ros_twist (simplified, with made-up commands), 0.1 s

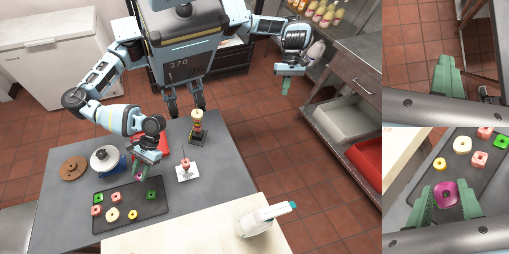R 563 -376 158, 43 -56 -71, -79 -61 0, 34. L 465 317 230, 46 -21 -86, -43 -90 0, 0. Base. Camera 887 -255 824, -56 17 -81, 36 93 -5

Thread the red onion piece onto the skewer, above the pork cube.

right_twist: {linear: {x: -0.020, y: 0.110, z: 0.113}, angular: {x: 0.00, y: -0.02, z: 0.66}}
right_gripper: {position: 0.033}
left_twist: {linear: {x: 0.000, y: 0.000, z: 0.000}, angular: {x: 0.00, y: 0.00, z: 0.00}}
left_gripper: {position: 0.000}
cmd_vel: {linear: {x: 0.000, y: 0.000}, angular: {z: 0.00}}
